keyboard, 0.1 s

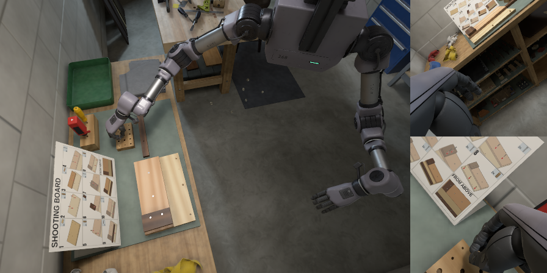R -404 1005 566, 0 100 0, -84 0 -54, 0, tips 15 41 124, 21 53 124, 5 55 125, -12 42 57, -27 39 51. L 531 948 250, 0 100 0, 97 0 24, 88, tips 15 5 124, 25 -98 126, 5 -98 125, -15 -99 122, -38 -94 107. Base. Camera 1109, 2 87 49, 100 -2 0

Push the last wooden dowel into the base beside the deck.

R> d16 r2 s16 q2
